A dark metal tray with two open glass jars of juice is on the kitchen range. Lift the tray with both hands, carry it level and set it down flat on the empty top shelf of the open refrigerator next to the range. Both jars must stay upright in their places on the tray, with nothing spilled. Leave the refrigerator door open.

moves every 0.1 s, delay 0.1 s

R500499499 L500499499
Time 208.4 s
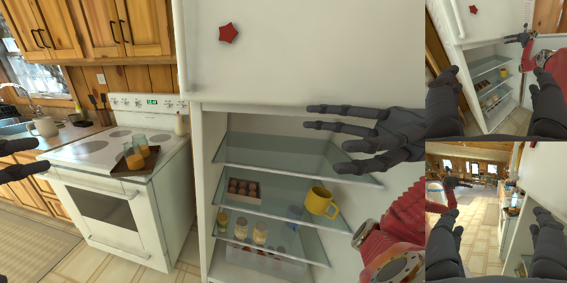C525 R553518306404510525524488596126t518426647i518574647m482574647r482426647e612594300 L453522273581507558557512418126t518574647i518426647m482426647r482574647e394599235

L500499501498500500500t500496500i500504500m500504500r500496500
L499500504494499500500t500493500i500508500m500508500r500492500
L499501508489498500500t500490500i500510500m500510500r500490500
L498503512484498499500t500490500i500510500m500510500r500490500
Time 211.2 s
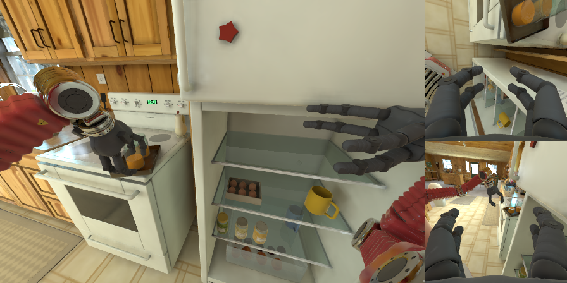C525 R553518305404510525524488596126t518426647i518574647m482574647r482426647e612593300 L441556343500589546513454588047t518531646i518469647m482469647r482531647e392545262

L495520533500472502500
L495521534502471503500
L496521535504471504500
L496521534506473504500
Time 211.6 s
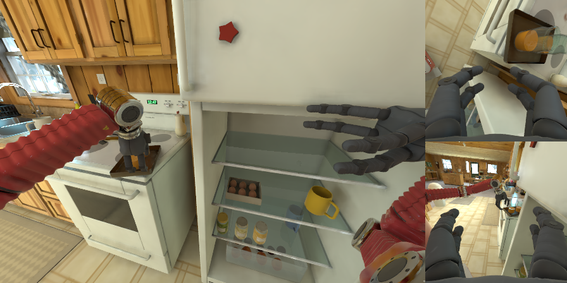C525 R553518305404510525524488596126t518426647i518574647m482574647r482426647e612593300 L438565358478588541476454585047t518531646i518469647m482469647r482531647e405543270

L495522534508473505500
L494523534511474505500
L495522532513478505500e536502512
L496519528513482505500e535500510
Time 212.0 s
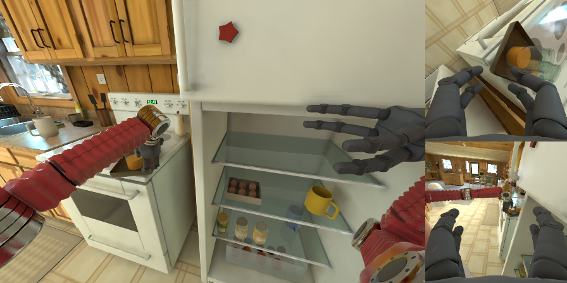C525 R553518305404510525524488596126t518426647i518574647m482574647r482426647e612593300 L435576373456581538449442563047t518531646i518469647m482469647r482531647e422544278

L497514522511487504500
L499510514509492502500
L499505507505496501500
R500498499
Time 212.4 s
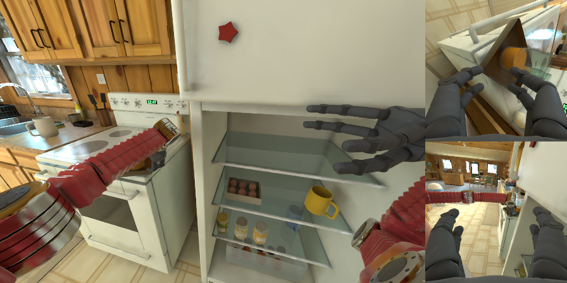C525 R553518306404510525524488596126t518426647i518574647m482574647r482426647e612593300 L433581382445573541442431544047t518531646i518469647m482469647r482531647e434545281

L501499500501500500500
L501499500
Li500501500m500501500r500499500
L499502501t500497501i500505500m500505500r500496500
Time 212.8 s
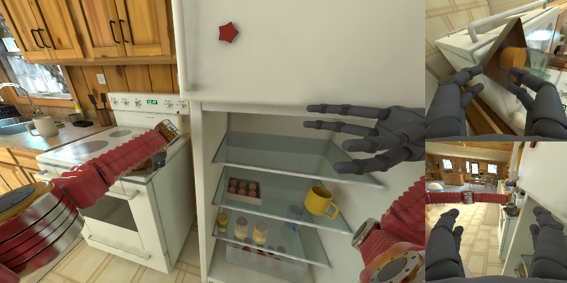C525 R553518306404510525524488596126t518426647i518574647m482574647r482426647e612593300 L433582382444572541442431543047t518531646i518469647m482469647r482531647e435545282

L498506502500499500500t500496501i500506500m500506500r500495500
L497511504500498500500t500496501i500506500m500506500r500495500e511500502
L497515504500498500500t500494500i500506500m500506500r500495500e513500503
L497515504t500494500i500506500m500506500r500495500e511504501
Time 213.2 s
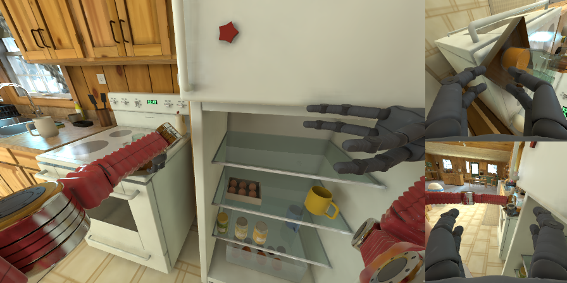C525 R553518306404510525524488596126t518426647i518574647m482574647r482426647e612593300 L432586384443572540441431542036t518527647i518475647m482475647r482526647e438545282

L498514503500499500500t500494500i500506500m500506500r500495500e512505501
L498513501t500494500i500506500m500506500r500495500
L500511501t500494500i500506500m500506500r500495500
L500509501t500494500i500506500m500506500r500495500
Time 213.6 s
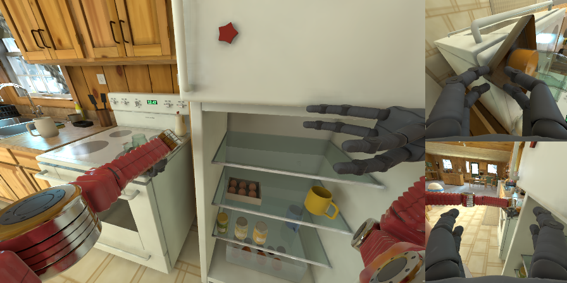C525 R553518306404510525524488596126t518426647i518574647m482574647r482426647e611594301 L431593385443572539441431541023t518519647i518481647m482482647r482520647e442547283

L500505501t500494500i500506500m500506500r500495500
L500503500t500499500i500501500m500506500r500499500
L499504500t500499499i500501499m500506499
L499505500t500496499i500504499m500503499r500496499
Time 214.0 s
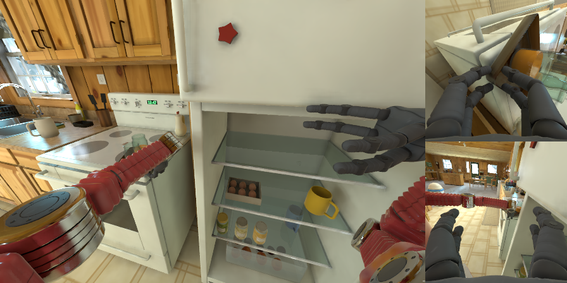C525 R553518306404510525524488596126t518426647i518574647m482574647r482426647e611594301 L431594385443572539441431541017t518517648i518484647m482488647r482519647e443549283

Lt500481492i500523490m500521489r500475490
Lt500468484i500538478m500536476r500459477
Lt501462476i500547466m500544465r500450465
hold
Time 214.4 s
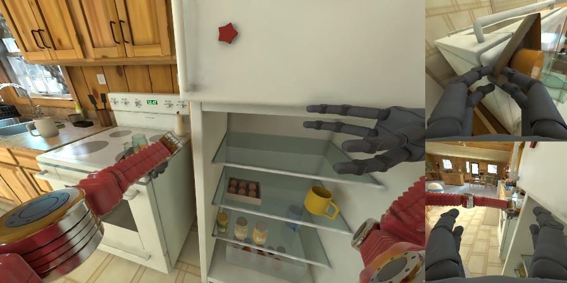C525 R553518306404510525524488596126t518426647i518574647m482574647r482426647e611594301 L431595385443572539441431541014t517515647i518486646m482491646r482519647e443549283

Lm500543467
Lr500451466
hold
hold
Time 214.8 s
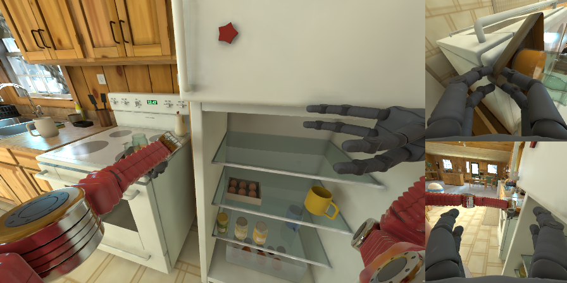C525 R553518306404510525524488596126t518426647i518574647m482574647r482426647e611594301 L431595385444573539440432542012t517514647i518486646m482491645r482518647e443549283

R498501501499499501500t500504500i500496500m500496500r500504500 L497502500
R496504502499497503500t500507500i500493500m500493500r500507500 L496501498502501502500
R493508505498493505500t500510500i500491500m500491500r500509500 L494501496502502502500
R488513507496490508500t500510500i500490500m500490500r500510500 L491501493501503502500
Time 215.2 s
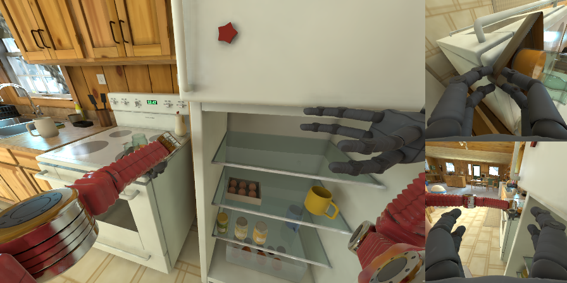C525 R552520306403507522521490597120t518432647i518568647m482568647r482432647e610596300 L431595384445573540440432543012t517514647i518486646m482491645r482518647e441549282

R482519509495487511500t500508500i500490500m500490500r500510500 L488500490501504502500
R474525512496485514500t500506500i500489500m500489500r500511500 L484499487501506502500
R467528515498486514500t500505500i500489500m500489500r500511500 L481499485502508503500
R462529516499490513500t500506500i500489500m500489500r500511500 L479499483502509503500
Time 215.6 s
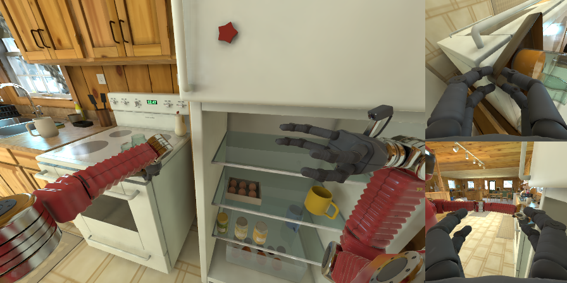C525 R542529311401490501501498600097t518442647i518555647m482555647r482445647e592612296 L427595380450574544444433548012t517514647i518486646m482491645r482518647e426549279

R460528516500494509500t500507500i500489500m500489500r500511500 L477498481502510503500
R458526516501498504500t500507500i500489500m500489500r500511500 L475498480502511503500
R459524517t500508500i500489500m500489500r500511500 L475498481502511502500
R459523518501503497500t500508500i500489500m500489500r500511500 L475498481502511502500
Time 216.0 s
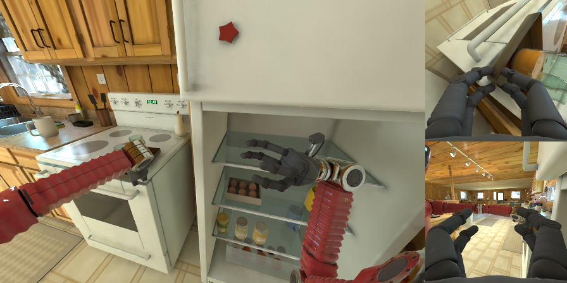C525 R524541318403478493493497600075t518451647i518542647m482542647r482458647e567625287 L418595373458574553453432557012t517514647i518486646m482491645r482518647e406550271

R459522518500504494500t500509500i500489500m500489500r500511500 L475498482502512503500
R457521518498505492500t500509500i500495500m500495500r500505500 L474498482502512503500
R457519518496506491500t500509500i500495500m500495500r500505500 L474497484502512502500
R457517518495507491500t500510500 L474496484503512502500
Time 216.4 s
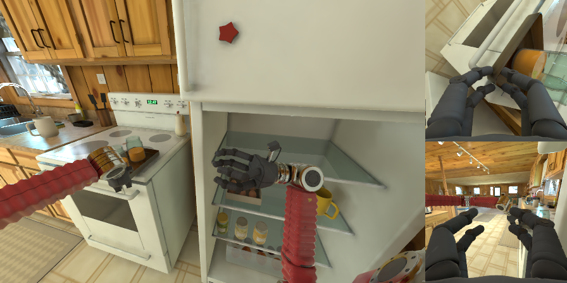C525 R505551326401485498498499600054t518462647i518532647m482532647r482468647e557627282 L408595366468574559464433565011t517514647i518487646m482491645r482518647e391551260

R456515517494508491500t500505500 L474496485503512503500
R456514515493508491500i500498499m500498499r500502499 L475496486503512503500
R455514516493509491500t500506499i500491498m500491498r500509498e480498503 L475495487503512502500
R454513517492510491500t500503500i500499500m500499500r500500499e476496504 L474496488503512502500
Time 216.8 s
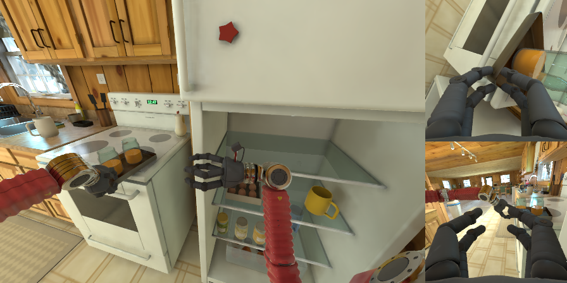C525 R485558334400498508508508599043t518469647i518528647m482528647r482472647e551627283 L397596361480574564477433570011t517513647i518487646m482491645r482518647e380551248

R454512518492511490500i500502500m500502500r500498500e474494505 L474495488503512502500
R456513518492511490500t500499500r500496501e474493507 L475495489503512502500
R456513519492511489500e472491510 L475495490503512502500
R457513521491511488500e470488513 L475495491503512501500
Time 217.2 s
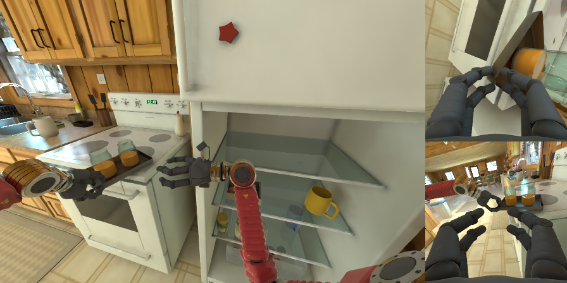C525 R465565342403513522524517596041t518472647i518528646m482528646r482472646e539625285 L387596356492574567490433573011t517513647i518486646m482492645r482518647e373551238

R456513523489510487500e468482518 L475495492503513501500
R457513524488509485500e467478522 L475495492503513501500
R459511524486508484500e475472533 L476495493504512501500
R458510525483507483500e485464546 L476495494504512501500
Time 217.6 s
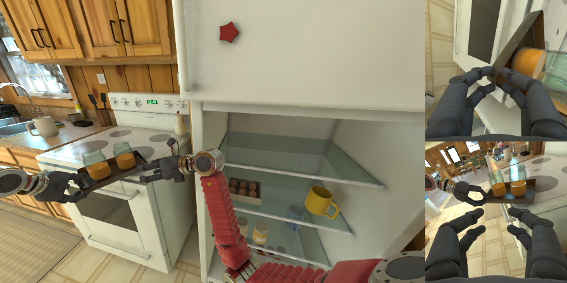C525 R445572352412536529540526588041t518471647i518529646m482529646r482471647e525617292 L376595353506574567504433574011t517513647i518486646m482492645r482518647e370551232

R461509526482506484500e492458552 L477495495504512501500
R466508526481506485500e492452549 L478495496504512500500
R471507526479507487500e490450541 L478496496503512500500
R474506528479508489500e486450532 L479495497504512500500
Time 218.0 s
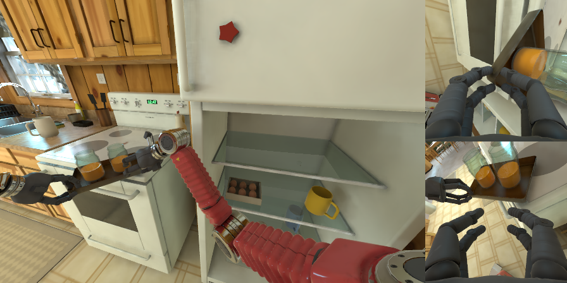C525 R427577362426563522554538575041t518471647i518529646m482529646r482471647e519600312 L366596351518574565518433572011t517513647i518486646m482492645r482518647e370553232

R479507527479508492500 L482496497504511500500
R482506527479508495500 L483496498504510500500
R485506524480508498500 L485497498503509499500
R488505521482508501500 L488497498502508499500t502472481i500539470m500538469
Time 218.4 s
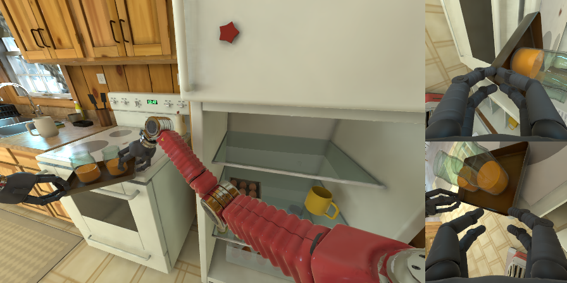C525 R417581373435575507565552555041t518471647i518529646m482529646r482471647e511579322 L358595351527573563529432567000t517508644i518492644m482496644r482514647e374554237

R492503517485508503500 L491497498501507499500
R496501511489506502500 L494497498501505499500
R498499506493504502500 L496496498501504499500
hold
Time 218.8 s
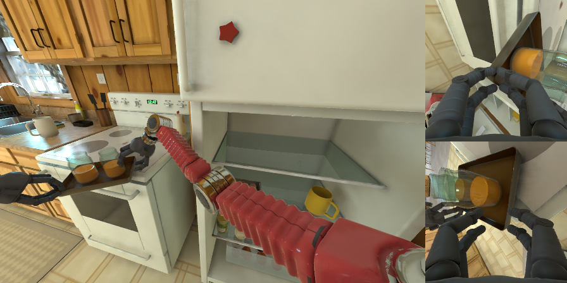C525 R413583379433574497568563537041t518471647i518529646m482529646r482471647e505567323 L354595351533573560535431564000t517508644i518492644m482496644r482514647e379552245

hold
hold
hold
hold
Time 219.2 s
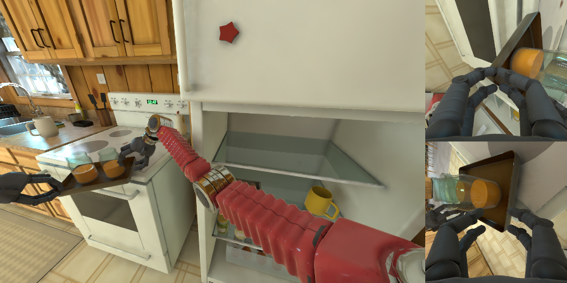C525 R413583379432573497568564536041t518471647i518529646m482529646r482471647e505566324 L353595351533573560536431564000t517508644i518492644m482496644r482514647e380552247

hold
R502497498
R502496498
hold
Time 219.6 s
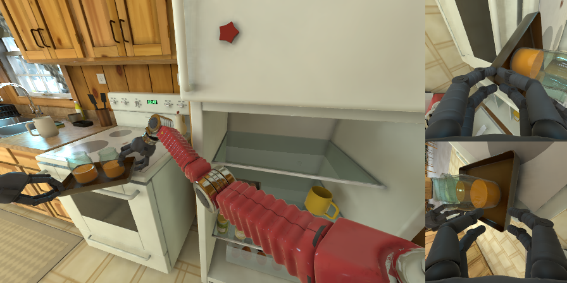C525 R413583379432573497568564536041t518471647i518529646m482529646r482471647e505567324 L353595351533573560536431564000t517508644i518492644m482496644r482514647e380552247

hold
hold
R501497498 L504496499
R501497497 L506496501501500499500
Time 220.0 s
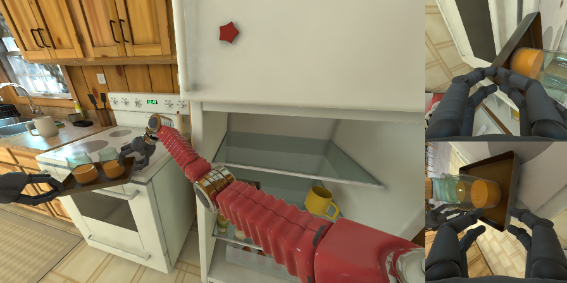C525 R413583379432573497568564536041t518471647i518529646m482529646r482471647e505567324 L353595351533573560535432564000t517508644i518492644m482496644r482514647e380552247

R502497495 L509496503501499499500
R502496494 L511496504501499499500
R501495494 L513496505501498499500
R501495493 L515496507501497499500
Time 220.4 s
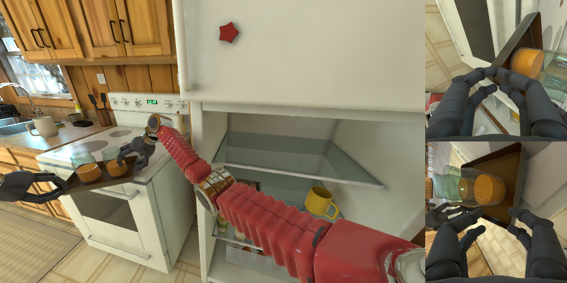C525 R413582378432573497568564536041t518471647i518529646m482529646r482471647e506568323 L357595353532573561534432564000t517508644i518492644m482496644r482514647e379552246

R502495492 L517496509501497499500
R502495493 L517496511501497499500
R501495494 L517496512502497499500
R501496494 L517496512502497499500
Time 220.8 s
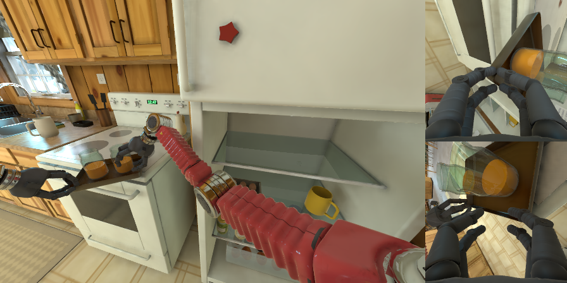C525 R414580375432573497568564536041t518471647i518529646m482529646r482471647e506570323 L363595358529573562531432566000t517508644i518492644m482496644r482514647e378553245

R501496495 L517497512501497499500
R502497496 L516497512501497499500
L516496513501496499500
R501498499 L515496513501496499500
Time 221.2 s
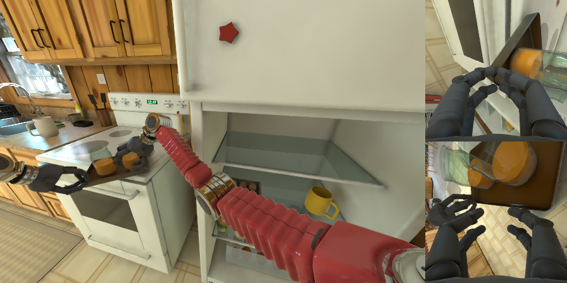C525 R414580373432574497568564536041t518471647i518529646m482529646r482471647e506571323 L370594363526573564527431567000t517508644i518493644m482496644r482514647e380553247

L515496514501497500500
L514497513501497500500
L512497512501497499500
L510497511501498499500
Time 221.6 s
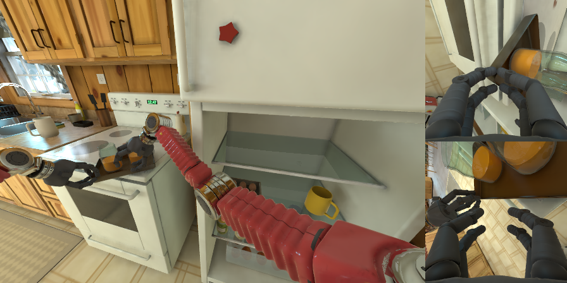C525 R414580373432573497568564536041t518471647i518529646m482529646r482471647e506572323 L376593369522573565524431569000t517508645i518493644m482496644r482514647e382552251

L508498508501498499500
L506499506
hold
L502499501
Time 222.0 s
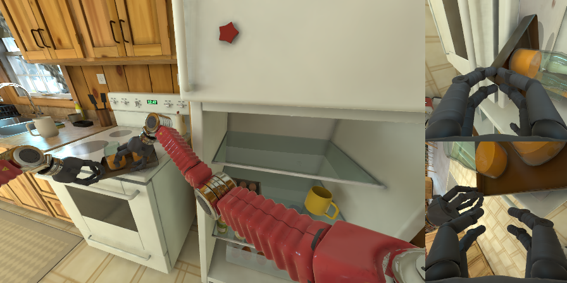C525 R414580373432573497568564536041t518471647i518529646m482529646r482471647e506571323 L378593373521573566522431569000t517509645i518493644m482496643r482514647e385551254

hold
hold
Lt502472481i500537472m500536471r500457467
Lt502481489i500526483m500525483r500467478
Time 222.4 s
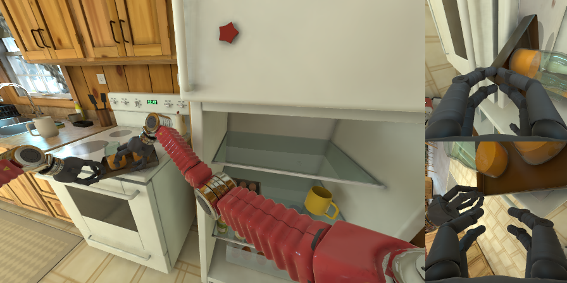C525 R414580373432573497568564536041t518471647i518529646m482529646r482471647e506571323 L379593373521573566522431569000t517509645i518493644m482496643r482514647e385551254

Lt501502498i500501497m500499498r500492493
Lt501517502i500482503m500479503r500511499
Lt501520503i500478504m500475504r500515500
Lt501518503i500478504m500476504r500517502
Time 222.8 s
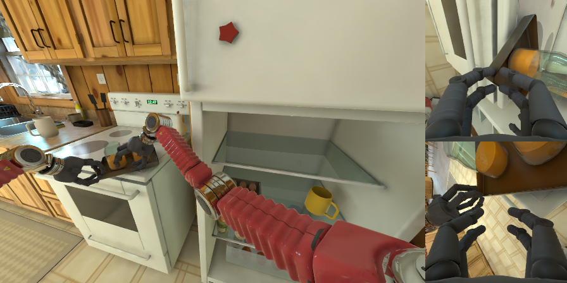C525 R414580373432573497568564536041t518471647i518529646m482529646r482471647e506571323 L379593373521572566522431569017t518518645i518485644m482487644r482516645e385551254

L499499498t501506500i500490501m500490501r500508501
Li500498500
Lm500501500
Lt500499500
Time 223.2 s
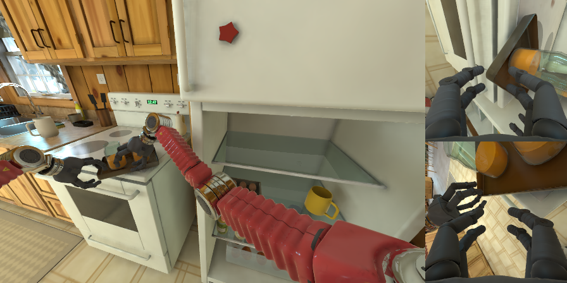C525 R414580373432573497568564536041t518471647i518529646m482529646r482471647e506571323 L379593373521572566522430568042t519528646i518471647m482471647r482528647e385552254

hold
hold
hold
L500499500
